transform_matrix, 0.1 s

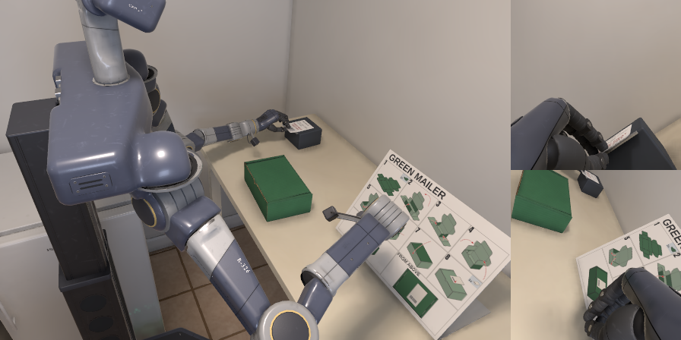R 518 -234 167, 0 0 -100, 57 82 1, 0, tips 15 42 124, 21 51 126, 4 49 125, -13 51 122, -28 85 109. L 670 494 85, 82 7 -57, -56 -4 -82, 0, tips 15 -38 124, 21 -51 126, 5 -52 126, -13 -49 122, -27 -49 109. Base. Camera 25 -754 881, 31 75 -59, 93 -37 2
right matrix: -0.823 0.568 0.003 0.518 0.568 0.823 0.005 -0.234 0.000 0.006 -1.000 0.167; gripper: 0.000; thumb: 0.015 0.042 0.124; index: 0.021 0.051 0.126; middle: 0.004 0.049 0.125; ring: -0.013 0.051 0.122; little: -0.028 0.085 0.109
left matrix: 0.082 -0.564 0.821 0.670 -0.997 -0.042 0.071 0.494 -0.006 -0.824 -0.566 0.085; gripper: 0.000; thumb: 0.015 -0.038 0.124; index: 0.021 -0.051 0.126; middle: 0.005 -0.052 0.126; ring: -0.013 -0.049 0.122; little: -0.027 -0.049 0.109
base: 0.000 0.000 0.000

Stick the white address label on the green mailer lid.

right matrix: -0.823 0.568 0.002 0.518 0.568 0.823 0.004 -0.234 0.000 0.004 -1.000 0.167; thumb: 0.015 0.044 0.123; index: 0.022 0.049 0.125
left matrix: 0.082 -0.570 0.817 0.670 -0.997 -0.045 0.069 0.494 -0.002 -0.820 -0.572 0.081; thumb: 0.016 -0.052 0.119; index: 0.020 -0.042 0.123; middle: 0.005 -0.046 0.123; ring: -0.012 -0.046 0.121
